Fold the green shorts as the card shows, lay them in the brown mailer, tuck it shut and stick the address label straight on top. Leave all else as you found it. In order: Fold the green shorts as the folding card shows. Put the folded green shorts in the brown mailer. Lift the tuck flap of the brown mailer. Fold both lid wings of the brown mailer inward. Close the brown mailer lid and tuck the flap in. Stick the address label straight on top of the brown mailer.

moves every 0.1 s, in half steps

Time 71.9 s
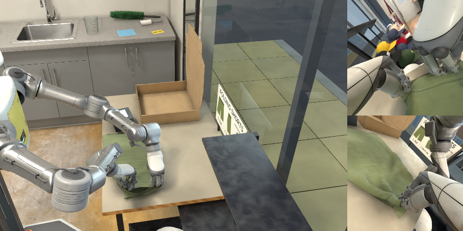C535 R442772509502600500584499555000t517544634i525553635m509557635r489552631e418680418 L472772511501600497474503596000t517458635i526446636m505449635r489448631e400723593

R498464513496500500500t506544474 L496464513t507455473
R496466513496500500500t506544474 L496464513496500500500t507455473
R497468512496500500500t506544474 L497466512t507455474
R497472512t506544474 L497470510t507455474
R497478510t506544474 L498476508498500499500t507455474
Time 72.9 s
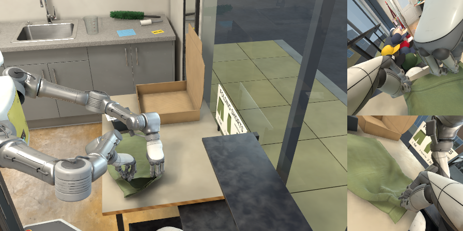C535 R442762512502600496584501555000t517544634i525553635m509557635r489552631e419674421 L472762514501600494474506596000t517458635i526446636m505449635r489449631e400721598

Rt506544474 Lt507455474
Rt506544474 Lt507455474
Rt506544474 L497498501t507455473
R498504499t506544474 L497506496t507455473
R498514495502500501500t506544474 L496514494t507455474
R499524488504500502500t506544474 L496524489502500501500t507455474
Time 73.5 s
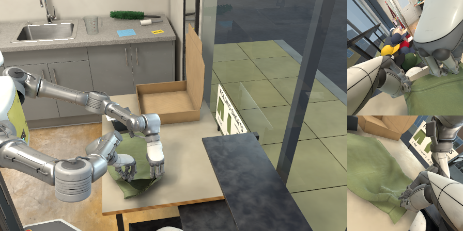C535 R442763512501600496584501555000t517544634i525553635m509557635r489552631e419675421 L472763514501600494474506596000t517458635i526446636m505449635r489449631e400721597

R501530485504500500500t506544474 L496532485504502500500t507455474
R499532484504500500500t506544474 L497536483505502498500t507455474
R498534486504500500500t506544474 L499536484504500500500t507455474
R497534487504500500500t506544474e496518494 L501534485t507455474
R497534487t506544474 L499534484503500499500t507455474
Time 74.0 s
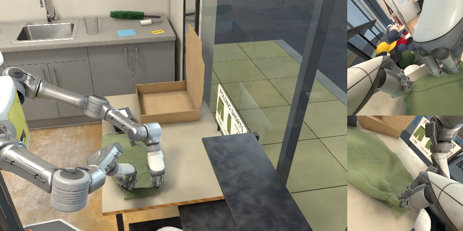C535 R442772508501600500584499555000t517544634i525553635m509557635r489552631e417680417 L473773509500600497474503597000t517458635i526446636m505449635r489449631e400723590

R499530488t506544474 L500532487t507455474
R498526490t506544474 L502526487t507455473
R496518494t506544474 L503518490t507455473
R495512497t506544474 L499512493t507455474
Rt506544474 Lt507455474
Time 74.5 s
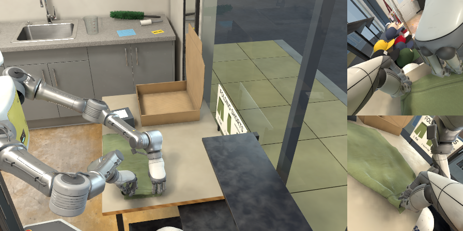C535 R442779505501600501584499555000t517544634i525553635m509557635r489552631e416683416 L474780506500600498474502597000t517458635i526446636m505449635r489449631e399724584

R497500501t506544474 L497500501t507455474
Rt506544474 Lt507455474
Rt506544474 Lt507455473
R497498501501502498500t506543474i492474486 Lt507455473
R496494500501504498500t503531484i496485493m497493496r500506501 Lt507455474
R494490499501506498500t499503496i499506500m498507499r500512500 Lt507455474
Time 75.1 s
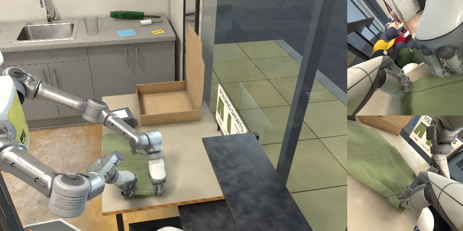C535 R442779505502600501584498554000t517544634i524554636m509557636r489553632e416684415 L474780506500600498474502597000t517458635i526446636m505449635r489449631e399724584

R494486499500510500500t497483500i501520500m498518500r500521500 Lt507455474
R495486502500516500500t496478501i504521500m499520501r500516500 Lt507455474
R499486502500518500500t496478501i503519498m499515500r500510499 Lt507455474
R499488502500518500500t499491500i501508499m499505500r500507500 Lt507455474
R499490502498518499500t500499500i500501500r500505500 Lt507455474
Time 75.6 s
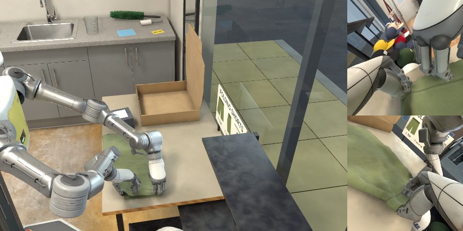C535 R442776505502600501591498542039t514523634i525578635m506578635r489574631e417684416 L474780506501600498474502597000t517458635i526446636m505449635r489449631e399724584

R498490504498516499500m500499500 Lt507455474
R500492504500516500500 Lt507455474
R501494503500516500500 Lt507455474
R501496503500516500500 Lt507455474
R501496503500514500500 Lt507455474
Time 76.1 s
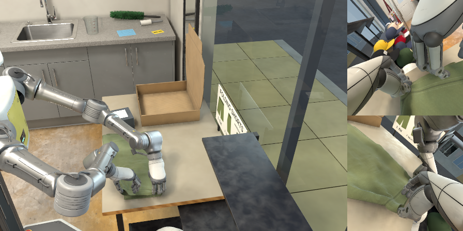C535 R443774505502600501596498528036t514524634i525577636m506577635r489577632e418686418 L474780506501600498474502597000t517458635i526446636m505449635r489449631e399724584

R501496503498510499500 Lt507455474
R501496503498506499500 Lt507455474
R499498502500504500500 Lt507455474
Lt507455474
R497498501 Lt507455474
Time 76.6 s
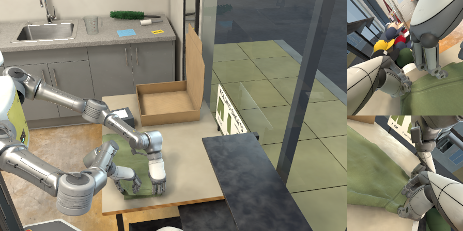C535 R443774505502600501597498522036t514524634i525577636m506577635r489577632e419687420 L474780506501600498474502597000t517458635i526446636m505449635r489449631e399724584

Lt507455474
Lt507455474
Lt507455474
Lt507455474
Lt507455474
R502500505499502497500 Lt507455474
R506502510499506497500 Lt507455474
R507506512499508497500 Lt507455474
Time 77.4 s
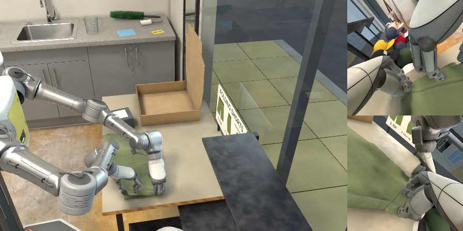C535 R445775506503600500598497520036t514524634i525577636m506577635r489577632e420688421 L474780506501600498474502597000t517458635i526446636m505449635r489449631e399724584

R507510512501510498500 Lt507455474
R505518507 Lt507455474
R505522503 Lt507455474
R503520499 Lt507455474
R498516499 Lt507455474
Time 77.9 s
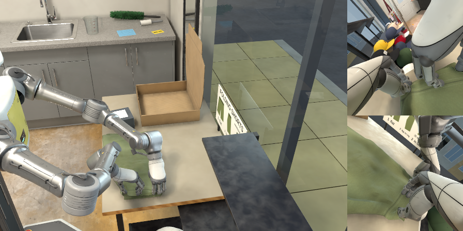C535 R446780507503600501599497516036t514524634i525577636m506577635r489577632e421692424 L474780506501600498474502597000t517458635i526446636m505449635r489449631e399724584

Lt507455474
Lt507455474
Lt507455474
Lt507455474
R499500502 Lt507455474
R499502502 Lt507455474
R497506501 Lt507455474
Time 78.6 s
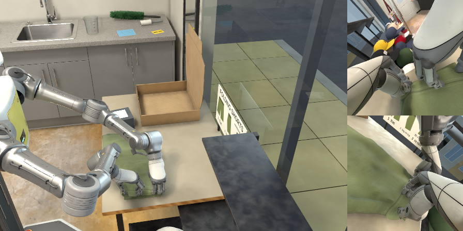C535 R446781507503600501599497516036t514525634i525577636m506577635r489577632e421693424 L474780506501600498474502597000t517458635i526446636m505449635r489449631e399724584

R497506501 Lt507455474
R497508501 Lt507455474
Lt507455474
Lt507455474
Lt507455474
Rm500499501 Lt507455474
Rt500501500 Lt507455474
Lt507455474
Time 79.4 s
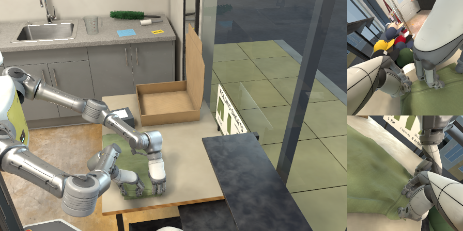C535 R446781507504600501599496516036t514525634i525576635m507576635r489577632e421693424 L474780506501600498474502597000t517458635i526446636m505449635r489449631e399724584

R497506501 Lt507455474
Lt507455474
Lt507455474
Lt507455474
Lt507455474
Lt507455474
Rm501500500 Lt507455474
Lt507455474
Rm500501500 Lt507455474
Rt500502500i500498500m500498500r500498500 Lt507455474
R497506501t501505500i500495500m500495500r500494500 Lt507455474
R499506502 Lt507455474
R502506501i500494500m500495500r500494500 Lt507455474
Rt501505500i500494500m500495500r500494500 Lt507455474
R499506502i500494500m500495500r500494500 Lt507455474
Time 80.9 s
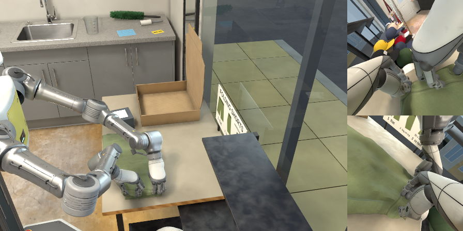C535 R447781507504600501599496516028t515527634i525571636m507572635r489569632e421693424 L474780506501600498474502597000t517458635i526446636m505449635r489449631e399724584

R499506502t501505500i500493500m500495500r500494500 Lt507455474
R500506500t500501500i500492500m500494500r500494500 Lt507455474
R500506500i500492499m500494499r500494500 Lt507455474
R499508502i499495498m500494499r500494500 Lt507455474
R499508502m500494499r500494500 Lt507455474
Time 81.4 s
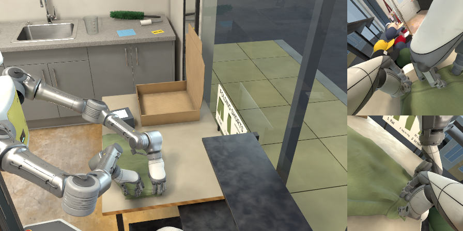C535 R448781508504600501599496516023t514526635i525565636m507565635r489560632e421693424 L474780506501600498474502597000t517458635i526446636m505449635r489449631e399724584

R500506500i499498499m500495500r500494500 Lt507455474
R502506501i500499500m500495500r500494500 Lt507455474
R502506501m499494500r500495499 Lt507455474
R502506501m499494499 Lt507455474
Rt501507499i500499500m500498499r500503500 Lt507455473
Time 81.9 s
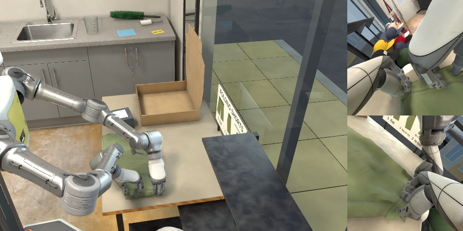C535 R449781508503600501599497516022t514524635i525563635m506561636r489552631e422693424 L474780506501600498474502597000t517458635i526446636m505449635r489449631e399724584

Rt503525494i499491497m500494497 Lt507455473
Rt505541486i497482493m499490495r500504500 Lt507455474
Rt507549477i496476489m499486493 Lt507455474
Rt505540480m499485493r500499500 Lt507455474
Rt505538480i497478489 Lt507455474
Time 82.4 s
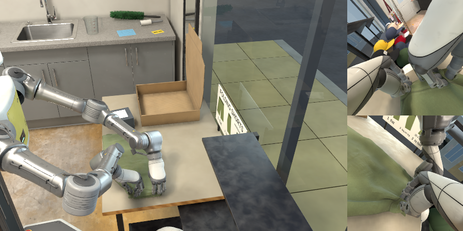C535 R449781508504600501599496516003t517540632i525559634m506560635r489556631e422693424 L474780506501600498474502597000t517458635i526446636m505449635r489449631e399724584

Rt505537481m499484493r500497500 Lt507455474
Rt505538480i496476489m499483492r500497500 Lt507455474
Rt505538479i496475488m499482492r500497500 Lt507455474
Rt505538479r500497499 Lt507455473i491527485
Rt505539479i496474487 Lt507455473
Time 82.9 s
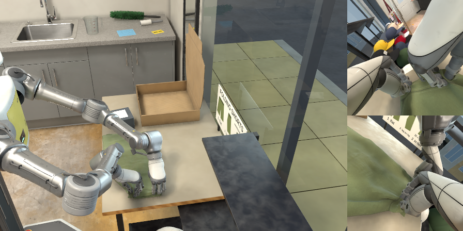C535 R449781508504600501599496516002t517541632i525558635m509559636r489553632e422693424 L474780506501600498474502597000t517458635i526446636m505449635r489449631e399724584

Rt505539478m496482491 Lt507455474
Rt505540478r500499500 Lt507455474
Rt505540478i495474487 Lt507455474
R496506500t505540478m497481491 L496498503t507455473
R496500500t505540478 L495492506t507455473
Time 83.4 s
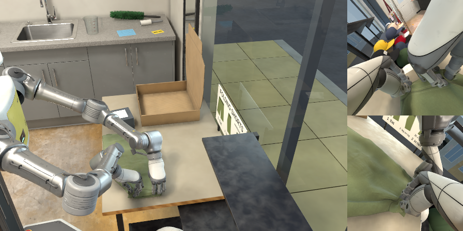C535 R449781508504600501599496516001t517541633i524558636m507558637r489551631e422693424 L473780506501600498474502597000t517458635i526446636m505449635r489449631e399724584

R497492501498502499500t505540478i495473486 L495486511t507455473
R497478501t505540478m499481490 L494476517t507455474
R496466503t505541478 L492468521t507455474
R496462507497502501500t506541478 L492464521497500501500t507455474
R497462510t506541478i494472486m498481490 L493464519496500500500t507455473
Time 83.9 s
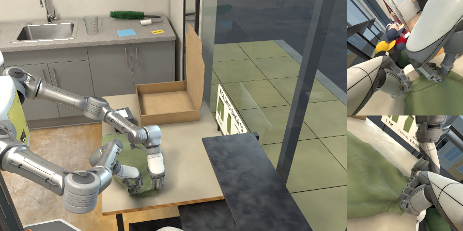C535 R449775508504600500599496515000t517542633i525558636m508558637r489551631e422690425 L473774509501600498474502597000t517458635i526446636m505449635r489449631e400724590

R498462513496500500500t506541477 L494464517496500500500t507455473
R497464512494500499500t506541476m498480489 L497466516496500500500t507455474e506486519
R497466512496500500500t506542476i493471485m499480489 L497466512496500500500t507455474
R497472512496500500500t506542476m499480489 L497470510t507455474
R497478510t506542476 L497476505497500501500t507455473
